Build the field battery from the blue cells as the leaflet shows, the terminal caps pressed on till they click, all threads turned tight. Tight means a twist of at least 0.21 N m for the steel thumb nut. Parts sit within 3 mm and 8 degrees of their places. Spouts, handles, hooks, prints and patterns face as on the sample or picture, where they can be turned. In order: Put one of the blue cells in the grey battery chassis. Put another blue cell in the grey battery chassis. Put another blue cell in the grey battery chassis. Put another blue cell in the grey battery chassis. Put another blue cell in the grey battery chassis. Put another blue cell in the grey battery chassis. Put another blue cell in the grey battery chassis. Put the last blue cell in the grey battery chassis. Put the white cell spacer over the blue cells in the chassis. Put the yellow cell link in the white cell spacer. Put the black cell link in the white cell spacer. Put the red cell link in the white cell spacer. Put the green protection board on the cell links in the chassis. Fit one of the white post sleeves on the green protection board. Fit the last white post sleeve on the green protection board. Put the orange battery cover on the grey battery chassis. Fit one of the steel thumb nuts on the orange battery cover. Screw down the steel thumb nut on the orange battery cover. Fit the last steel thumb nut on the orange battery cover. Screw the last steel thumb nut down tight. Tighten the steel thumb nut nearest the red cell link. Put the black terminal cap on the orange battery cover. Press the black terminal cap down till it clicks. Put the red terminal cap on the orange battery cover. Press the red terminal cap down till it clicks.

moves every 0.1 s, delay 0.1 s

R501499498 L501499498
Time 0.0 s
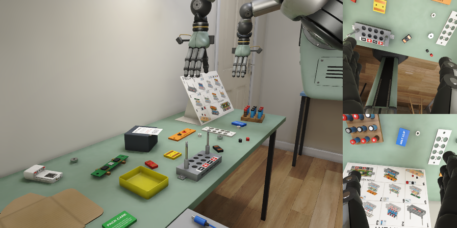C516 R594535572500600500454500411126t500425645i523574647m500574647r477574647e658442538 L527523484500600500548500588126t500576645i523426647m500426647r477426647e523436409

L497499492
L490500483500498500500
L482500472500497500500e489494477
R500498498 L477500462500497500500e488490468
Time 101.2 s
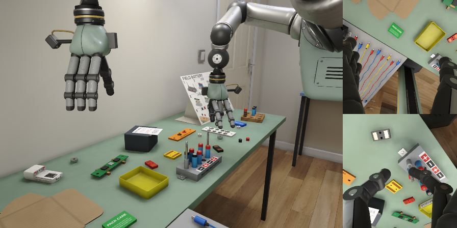C516 R544569472499600500522500402029t500476645i523602630m500522647r477602630e577465529 L459526380500600501514499599126t500576645i523426647m500426647r477426647e511442329

R530504546e545503531
R530504546
R529503546
R529504545
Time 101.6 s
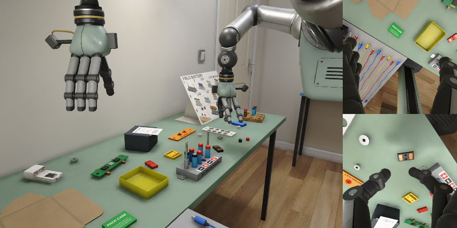C516 R557571492499600500522500402029t500476645i523602630m500522647r477602630e598466544 L459526380500600501514499599126t500576645i523426647m500426647r477426647e511442328

R529504545e553508517
R529503544500500499500e555508514
R529503544e554511509
R529504545e553514505
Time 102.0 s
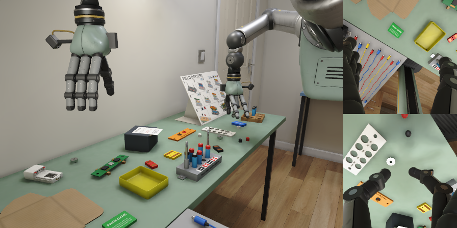C516 R570573512500600499522499403029t500476645i523602630m500522647r477602630e623470552 L459526380500600501514499599126t500576645i523426647m500426647r477426647e511442329

R529504545e553516502
R530503544e550517498
R530503544
R528503544
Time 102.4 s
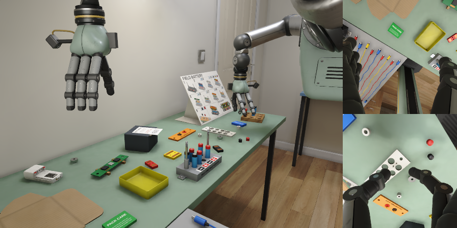C516 R583575532500600499522499402029t500476645i523602630m500522647r477602630e648477552 L459526381500600501514499599126t500576645i523426647m500426647r477426647e511442329

R528504544
R528504544
R529503544
R529503544
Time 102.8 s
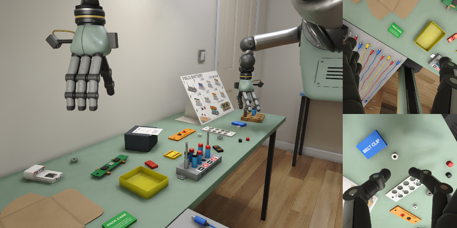C516 R593577549500600499522500402029t500476645i523602630m500522647r477602630e665486548 L459526381500600501514499599126t500576645i523426647m500426647r477426647e511442329

R529503544
R529503543
R528503543
R527503543
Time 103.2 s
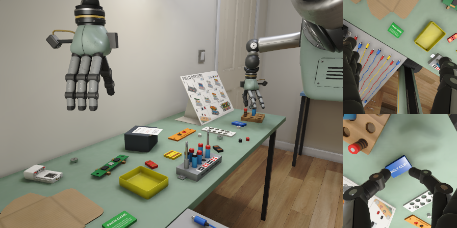C516 R606579569499600500522500402029t500476645i523602630m500522647r477602630e673491544 L459526381500600501514499599126t500576645i523426647m500426647r477426647e511442329

R527503542500500500500
R526502540
R521502532
R514501522
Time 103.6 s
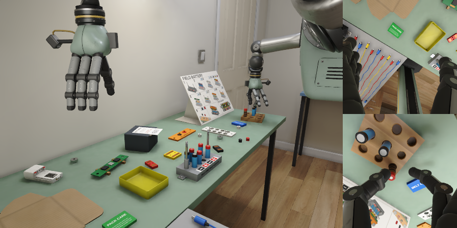C516 R620581590499600499522499403029t500476645i523602630m500522647r477602630e673490545 L459526381500600500514500599126t500576645i523426647m500426647r477426647e511442329

R508499511
R502498502
hold
hold
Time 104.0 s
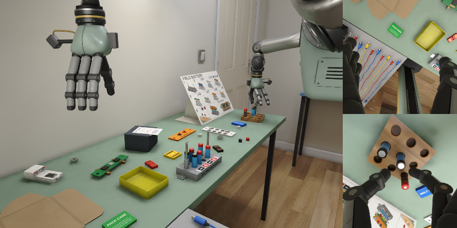C516 R624581597499600499522499403029t500476645i523602630m500522647r477602630e671490545 L459526381500600500514500599126t500576645i523426647m500426647r477426647e511442329

hold
hold
R500499498
hold
R500499498
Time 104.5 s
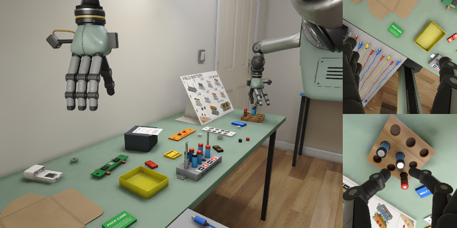C516 R624581596500600500522500403029t500476645i523602630m500522647r477602630e671490545 L459526381500600500514500599126t500576645i523426647m500426647r477426647e511442329

hold
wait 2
R500505499
R500511499501500499500
R501513499
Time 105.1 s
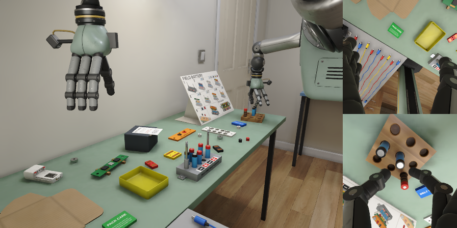C516 R623582596500600500522500402029t500476645i523602630m500522647r477602630e671490545 L459526381500600500514500599126t500576645i523426647m500426647r477426647e511442329

R501513499
R501510499
R500506499
hold
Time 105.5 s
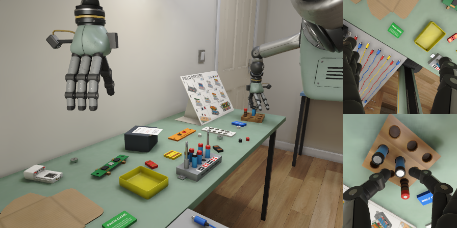C516 R624588596501600500522500402029t500476645i523602630m500522647r477602630e669489546 L459526381500600500514500599126t500576645i523426647m500426647r477426647e511442329

hold
hold
Rt500504500m500496500
Rt500505500m500495500
Rt500505500m500495500
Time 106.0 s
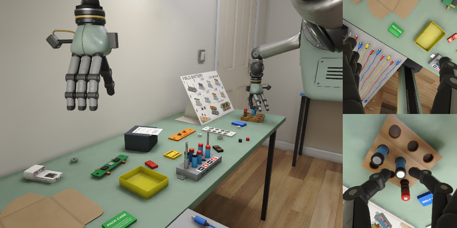C516 R624589596500600500522500402028t500476645i523602630m500522647r477602630e669489546 L459526381500600500514500599126t500576645i523426647m500426647r477426647e511442329

Rt500505500m500495500
Rt500505500m500495500
Rt500505500m500495500
Rt500501500m500499500
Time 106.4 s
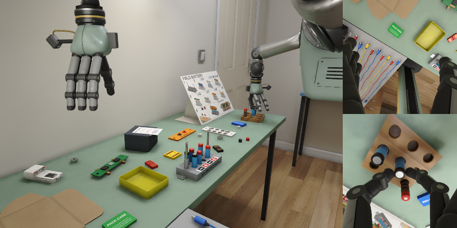C516 R624589596500600500522500402017t500482645i523602630m500516647r477602630e669489546 L459526381500600500514500599126t500576645i523426647m500426647r477426647e511442329

Rt500505498i500499501m500492497r500499501
Rt500509496i500494505m500484493r500494505
Rt500513494m500480490
R501494498t500512495i500494505m500481491r500494505
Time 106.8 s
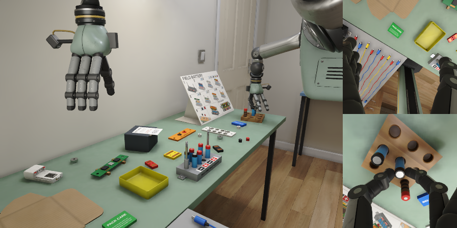C516 R624589596500600500522500402014t500483645i523601631m500515647r477601631e669489546 L459526381500600500514500599126t500576645i523426647m500426647r477426647e511442329

R500486498t500512495i500494505m500480491r500494505
R495478500i500493505r500493505
R486472502i500493505r500493505
R475468503i500494504r500494504
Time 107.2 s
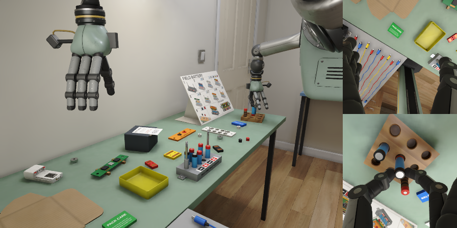C516 R623584597500600500522500402013t500484644i523594637m500514646r477594637e670489546 L459526381500600500514500599126t500576645i523426647m500426647r477426647e511442329

R466466502500498500500i500494504r500494504
R462469493500497500500
R461475481500496500500
R464482470500495500500
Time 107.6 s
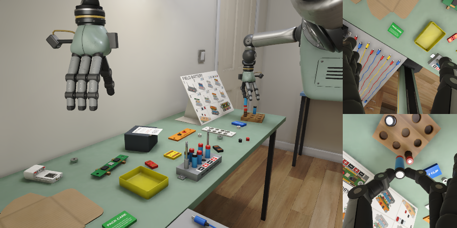C516 R609571597500600501525500403013t500484644i523586642m500514646r477586642e662485549 L459526381500600500514500599126t500576645i523426647m500426647r477426647e511442329

R468489462500495500500
R470494458500496500500e489489502
R471497456499496500500
R471498456499495500500
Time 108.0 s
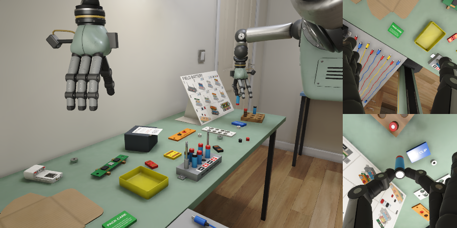C516 R594566582501600501531501405013t500484644i523585642m500514646r477585642e657480550 L459526381500600500514500599126t500576645i523426647m500426647r477426647e511442329

R472499455500495500500
R472498455500496501500
R472498455499496501500e476488503
R472498456499495500500e471486503
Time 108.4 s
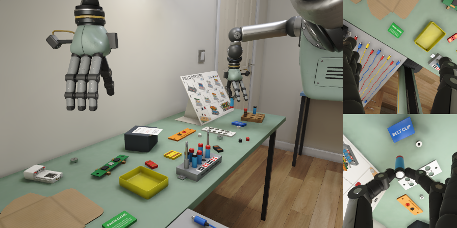C516 R581565562501600501538501407013t500484644i523585642m500514646r477585642e650477552 L459526381500600500514500599126t500576645i523426647m500426647r477426647e511442329

R471498456500495500500e467487502
R472499455500495500500e466488501
R472499455499495501500e461489498
R473499456499496501500e459490496
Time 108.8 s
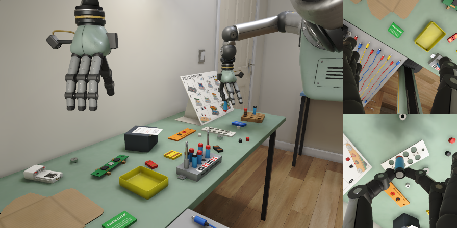C516 R568565543501600501545501411013t500484644i523585642m500514646r477585642e636472553 L459526381500600500514500599126t500576645i523426647m500426647r477426647e511442329

R473500455499496501500e457491494
R473500455500495501500
R474501455500495500500
R473501455499495500500
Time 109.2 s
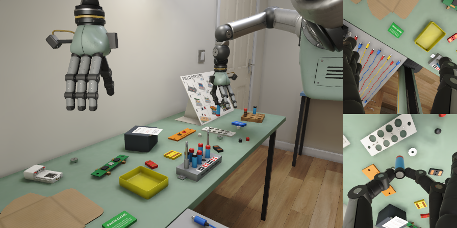C516 R555565524500600501551500414013t500484644i523585642m500514646r477585642e618467551 L459526380500600500514500599126t500576645i523426647m500426647r477426647e511442329

R473501455499495500500
R475502455500496501500e455496480
R475502455500496501500e456496477
R475502454500495501500e456499474
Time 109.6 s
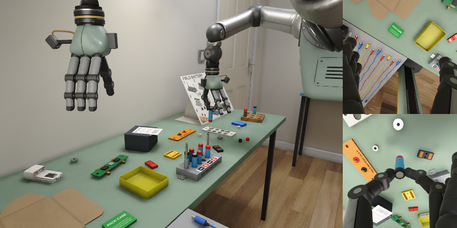C516 R545566506501600500556500417013t500484644i523585642m500514646r477585642e597466544 L459526380500600500514500599126t500576645i523426647m500426647r477426647e511442329

R475503455499495500500
R475503455499495500500
R476503455500496501500
R477504455500496501500
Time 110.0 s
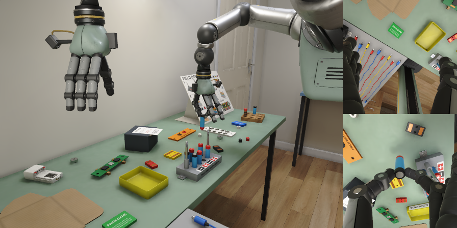C516 R533568486501600500562500421013t500484644i523585642m500514646r477585642e578466531 L459526380500600501514499599126t500576645i523426647m500426647r477426647e511442328

R478506454499495500500e466505463
R484511455500496500500
R494518457500498501500
R503521467
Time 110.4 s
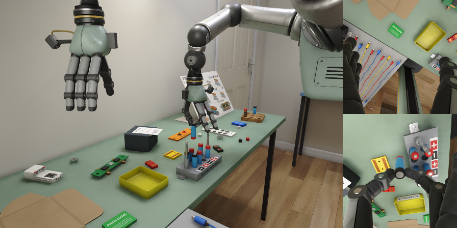C516 R521571463501600500567500426013t500484644i523585642m500514646r477585642e563469515 L459526380500600501514499599126t500576645i523426647m500426647r477426647e511442328

R508520480
R508515490
R505507497
hold
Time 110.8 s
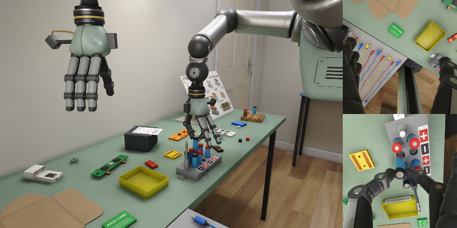C516 R523579453500600500568500426013t500484644i523585642m500514646r477585642e558475509 L459526380500600501514499599126t500576645i523426647m500426647r477426647e511442329

hold
hold
hold
R502499501
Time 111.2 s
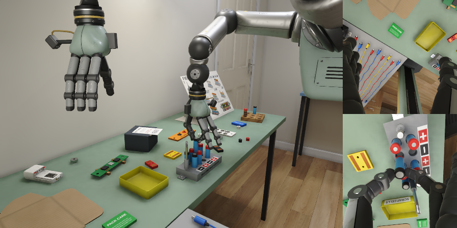C516 R523581452500600500568500426013t500484644i523585642m500514646r477585642e558476509 L459526380500600501514499599126t500576645i523426647m500426647r477426647e511442328

R503499502
hold
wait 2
R501500501
R501503501
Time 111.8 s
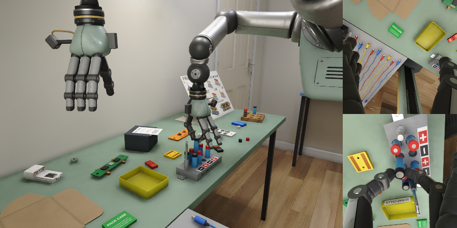C516 R524580453500600500568500426013t500484644i523585642m500514646r477585642e558476509 L459526380500600501514499599126t500576645i523426647m500426647r477426647e511442329

R501504501
R501504500
R501504500
R502504500
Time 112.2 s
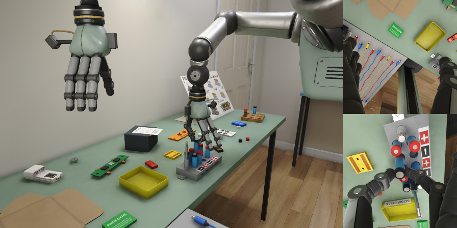C516 R523582453500600500568500426013t500484644i523585642m500514646r477585642e558477509 L459526380500600501514499599126t500576645i523426647m500426647r477426647e511442329

R502504500
R501505500
R501504500
R501504500
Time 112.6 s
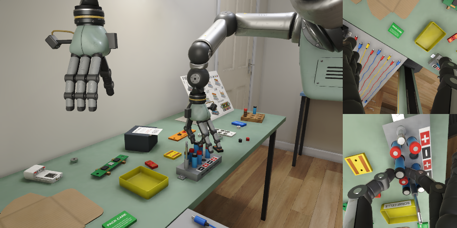C516 R523585453500600500568500426013t500484644i523585642m500514646r477585642e557479509 L459526380500600501514499599126t500576645i523426647m500426647r477426647e511442329

R501504501
R501504501
R502504501
R502504500
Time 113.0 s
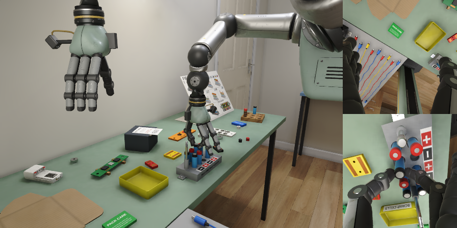C516 R523587453500600500568500426013t500484644i523585642m500514646r477585642e557480509 L459526380500600501514499599126t500576645i523426647m500426647r477426647e511442329

R501505500
R501505500
hold
R502499500
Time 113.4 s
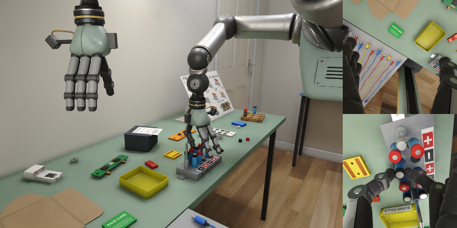C516 R523589453500600500568500426013t500484644i523585642m500514646r477585642e557482508 L459526380500600501514499599126t500576645i523426647m500426647r477426647e511442329

hold
hold
hold
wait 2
Rt500509497m500486495
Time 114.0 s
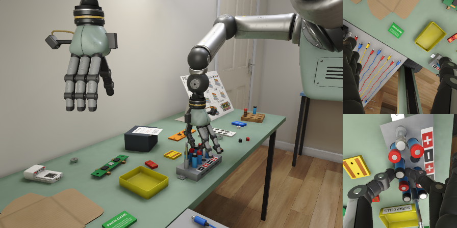C516 R523589453500600500568500426013t500484644i523585642m500514646r477585642e557481508 L459526380500600501514499599126t500576645i523426647m500426647r477426647e511442329

R501500501t500502499m500496499
Rt500499500m500501500
hold
Rt500499500
Rt500499500m500501500
Rt500496500m500503500
Rt500493500i500507496m500506500r500507496
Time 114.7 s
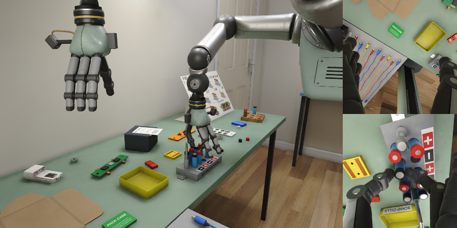C516 R523589453500600500568500426017t500482645i523585642m500516647r477585642e557482508 L459526380500600501514499599126t500576645i523426647m500426647r477426647e511442329

Rt500494500i500512492r500512492
Rt500497500i500512491r500512491
Rt500499500i500511492r500511492
Ri500507494r500507494
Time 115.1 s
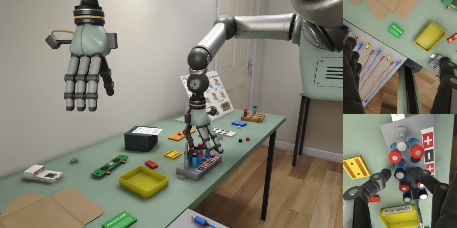C516 R523589453500600500568500426028t500476645i523594636m500522647r477594636e557482508 L459526380500600501514499599126t500576645i523426647m500426647r477426647e511442329

R502497500i500506495r500506495
R502488500
R503477502
R507466506
